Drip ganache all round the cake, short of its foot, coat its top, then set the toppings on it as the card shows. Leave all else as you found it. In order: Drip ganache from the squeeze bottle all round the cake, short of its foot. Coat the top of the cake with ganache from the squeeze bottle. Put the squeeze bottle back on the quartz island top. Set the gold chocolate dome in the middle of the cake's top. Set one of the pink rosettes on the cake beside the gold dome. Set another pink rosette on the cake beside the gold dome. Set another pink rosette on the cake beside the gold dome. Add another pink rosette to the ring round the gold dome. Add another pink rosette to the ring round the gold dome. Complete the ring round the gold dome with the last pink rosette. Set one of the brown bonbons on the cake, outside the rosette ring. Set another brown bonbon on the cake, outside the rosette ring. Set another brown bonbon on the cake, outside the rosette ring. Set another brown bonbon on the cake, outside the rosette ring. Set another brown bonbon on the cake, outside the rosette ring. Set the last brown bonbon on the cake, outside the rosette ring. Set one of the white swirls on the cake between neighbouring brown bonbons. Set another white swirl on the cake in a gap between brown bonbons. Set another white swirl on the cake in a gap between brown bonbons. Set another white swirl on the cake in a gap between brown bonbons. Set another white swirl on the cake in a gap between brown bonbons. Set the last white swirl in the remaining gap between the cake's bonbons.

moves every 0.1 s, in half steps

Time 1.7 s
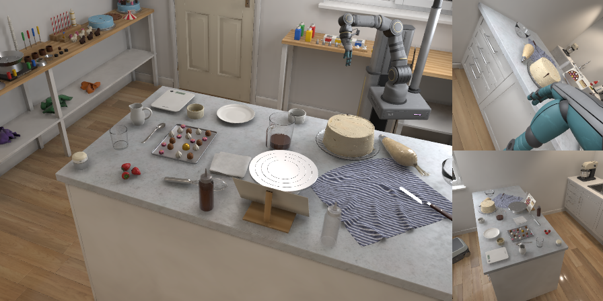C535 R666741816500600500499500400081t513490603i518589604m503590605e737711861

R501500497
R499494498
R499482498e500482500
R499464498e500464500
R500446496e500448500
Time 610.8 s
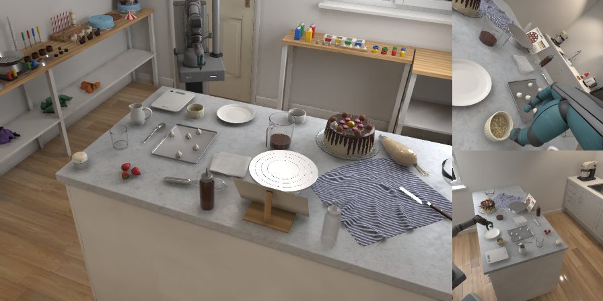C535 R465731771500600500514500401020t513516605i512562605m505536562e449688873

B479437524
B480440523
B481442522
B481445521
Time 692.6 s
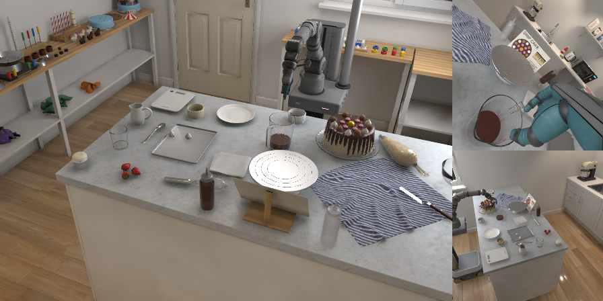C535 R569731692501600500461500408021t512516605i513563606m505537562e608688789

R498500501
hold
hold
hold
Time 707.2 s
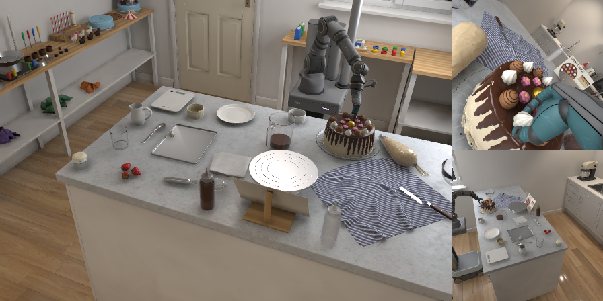C535 R653760700500600500473500404015t512520605i513557605m506538554e628685793

R498498501t500498500i500502500
R497486499t500498500i500502500
R496468500t500497500i500503500
R484440498t500497500i500503500m500500502
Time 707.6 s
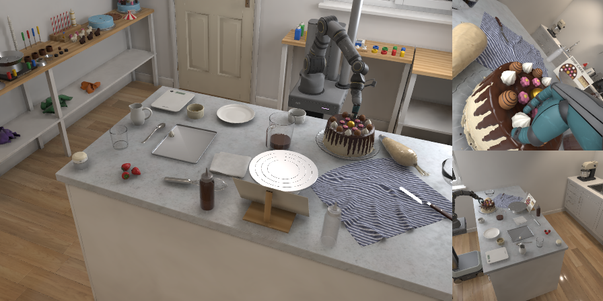C535 R653759700500600500473500404018t512518605i513560605m506538554e628685794

R469420499m500499504
R435416496500502500500m500500505
R401422494500504500500t501500500m500500505
R374434493500506500500m500500504
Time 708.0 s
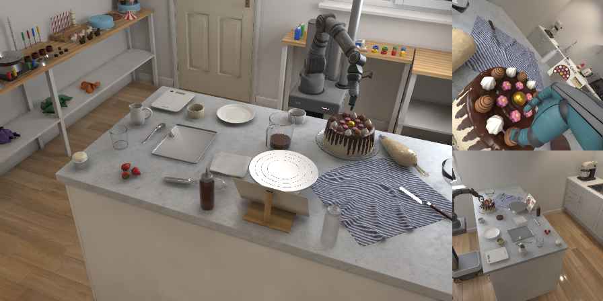C535 R645747700500600500472500404021t512516605i513562605m506537559e626683798

R361446492500508500500
R354456491500508500500
R349462491500508500500
R349468491500510500500
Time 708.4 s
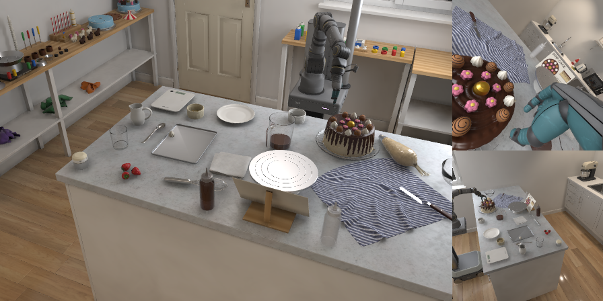C535 R623739698500600500468500405020t513516605i513562605m506537562e623682801

R347470491500510500500
R347474491500510500500
R347476491500510500500
R346478490500510500500
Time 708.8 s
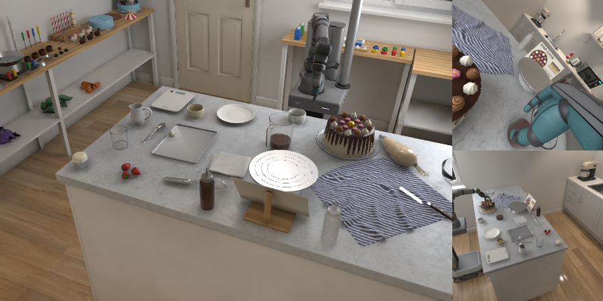C535 R600735697500600500463500407020t513516605i513562605m506537562e619683799

R347480491500510500500
R352484492500508500500
R361486492
R386488494500504500500
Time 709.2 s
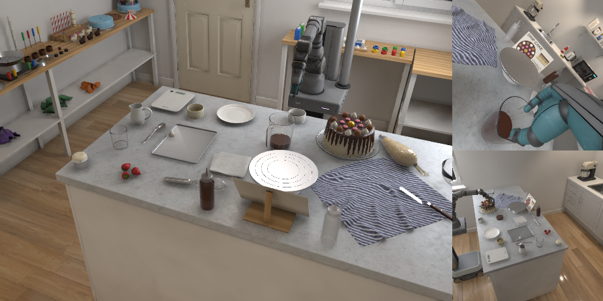C535 R577732695501600500459500409020t513516605i513562605m506537562e613686793

R412490495498504501500
R446494498
R471498498
hold
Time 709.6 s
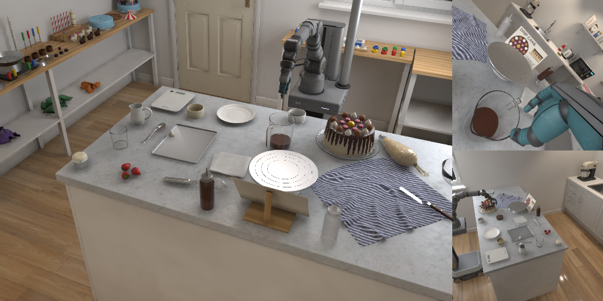C535 R566731694500600500458500409020t513516605i513562605m506537562e608688790

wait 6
R500500500
hold
hold
B500498500
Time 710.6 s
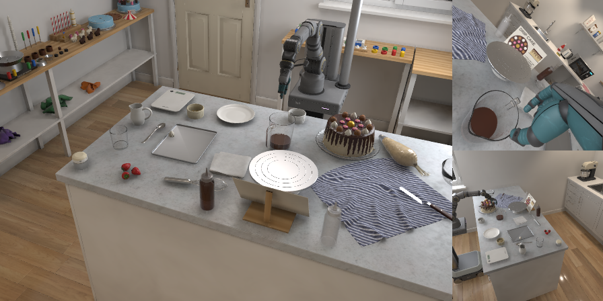C535 R566731694500600499458500409020t513516605i513562605m506537562e608688790

B501492500
B502484500
B502475500
B503466500
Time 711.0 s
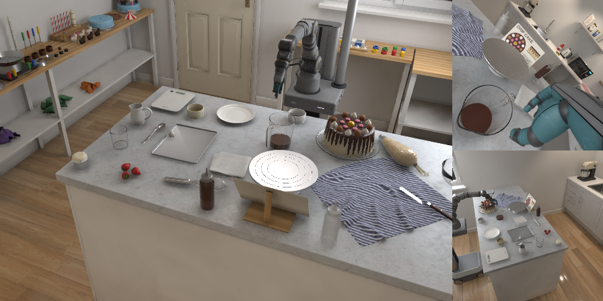C535 R558731696500600500458500409020t513516605i513562605m506537562e602688792

B504458500
B505451500
B505446499
B505440499
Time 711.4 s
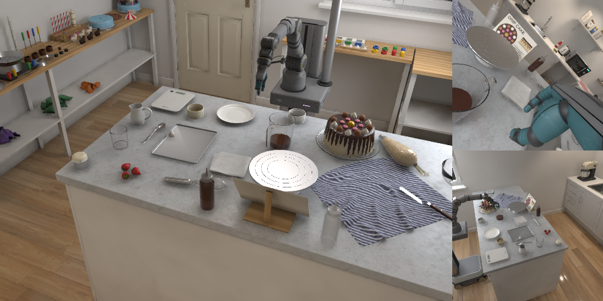C535 R537731703500600499457500410020t513516605i513562605m506537562e583688798

B506436500
B506432500
B506430500
B506428500
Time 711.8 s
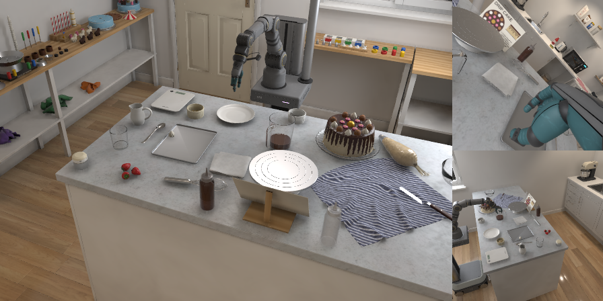C535 R510731712500600499457500410020t513516605i513562605m506537562e556688806

B507428500
B507429499
B507432499
B506435500
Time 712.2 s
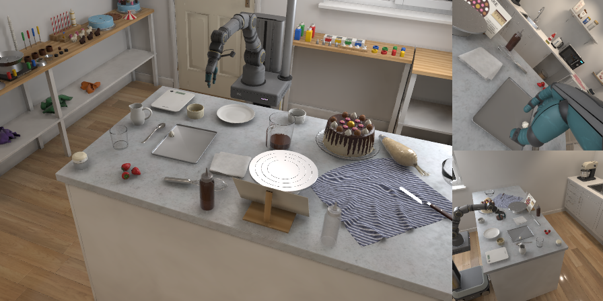C535 R480731721500600499457500410020t513516605i513562605m506537562e527688815

B505439500
B505444500
B505450500
B504457500
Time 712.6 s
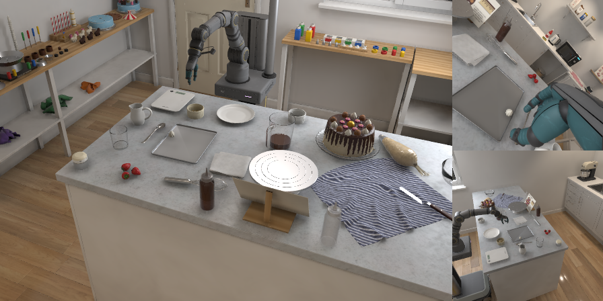C535 R458731728500600499457500410020t513516605i513562605m506537562e504688822

B503464500
B502472500
B502481500
B501490500
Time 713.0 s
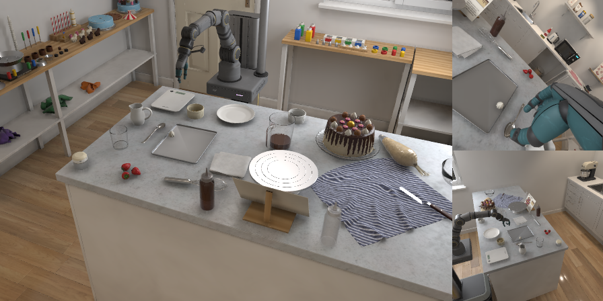C535 R448731731500600499457500410020t513516605i513562605m506537562e492688826

hold
hold
hold
hold
hold
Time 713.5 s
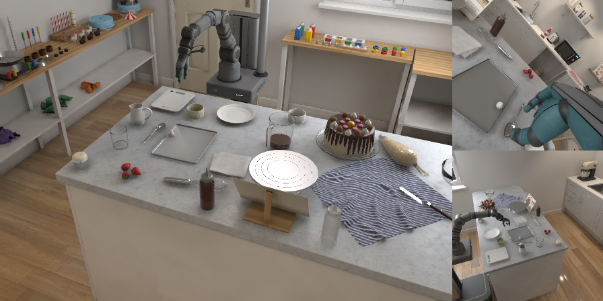C535 R448731731500600499457500410020t513516605i513562605m506537562e491688826

R492510482t500499500i500501500
R483522462498502501500
R472540436498504501500
R463556418496508502500
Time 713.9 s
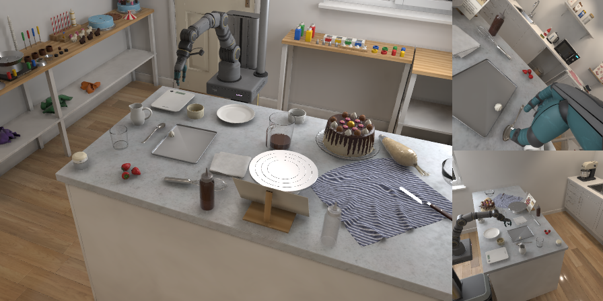C535 R446734726500600499457499410021t513516605i513563605m506537562e489691822

R459572409496510502500
R460584406495510502500
R463594411494512505500
R466602419494512505500
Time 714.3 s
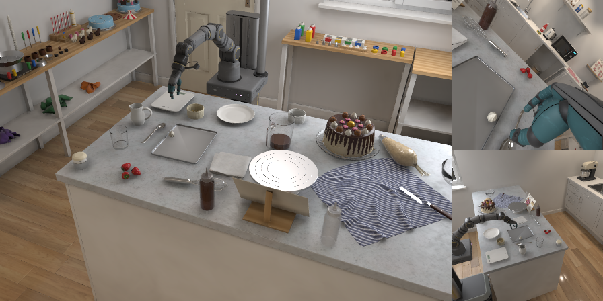C535 R440746712499600497452497412022t513516605i513563605m506537562e484703809

R470610428494512505500
R473618440494512505500
R479622452494510505500
R485618465495508502500
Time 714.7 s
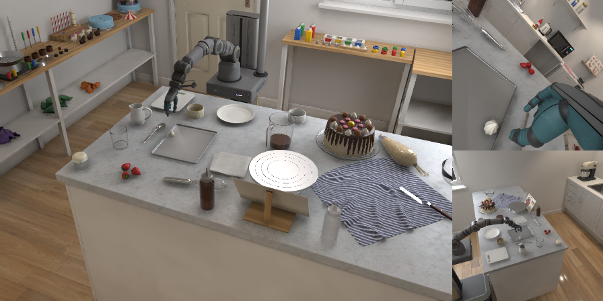C535 R436764702496600495446493416022t513516605i513563605m506537562e482717799

R490602478496506502500
R494582487m500500501
R498552495498502501500
R499528498498502501500
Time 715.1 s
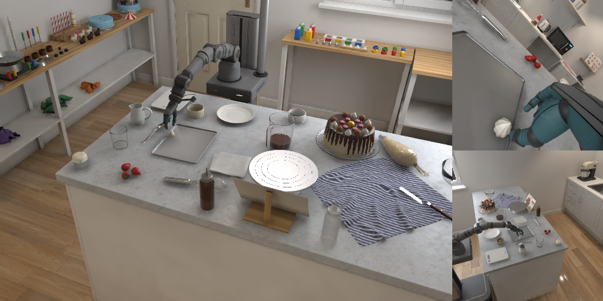C535 R434778699496600493444492417022t513516605i513563605m506537562e481724796

hold
hold
hold
hold
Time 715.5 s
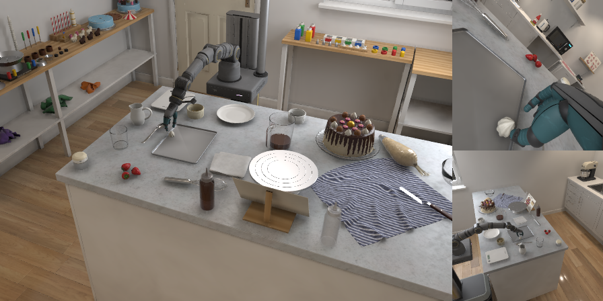C535 R434779698495600493444491418022t513516605i513563605m506537563e481725796

R502522499
R505546498
R505556498
R504548498
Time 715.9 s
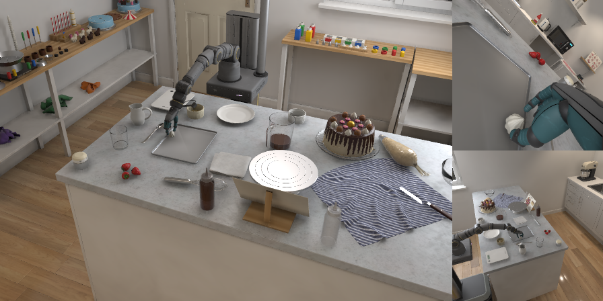C535 R435786698495600493444491418022t513516605i513563605m506537563e482726795

R503528501
R501514502
hold
hold
Rt500503500i500497500
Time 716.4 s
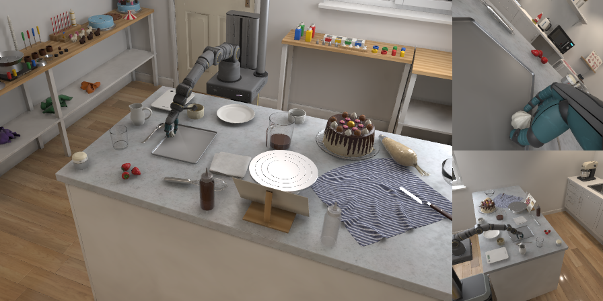C535 R435788698495600493444491418022t513516605i513563605m506537563e482728795

Rt500506500i500494500
hold
Rt500505500i500494500
Rt500501500i500498500
